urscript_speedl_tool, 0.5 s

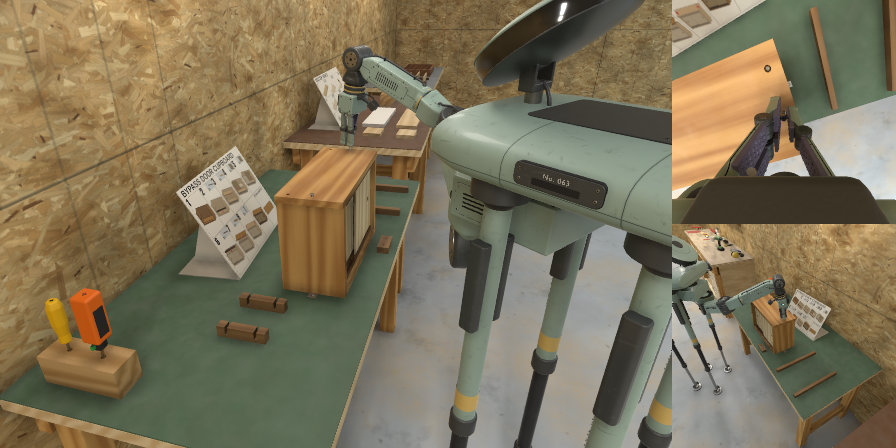R 32 411 1418, -11 99 7, 59 1 81, 8. Base. Camera 731, -1 45 89, 100 2 0

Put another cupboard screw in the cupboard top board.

speedl(in_tool([-0.003, 0.001, 0.022, 0.00, 0.00, 0.00]), a=5)
rq_move(255)
set_base([0.000, 0.000, 0.000])
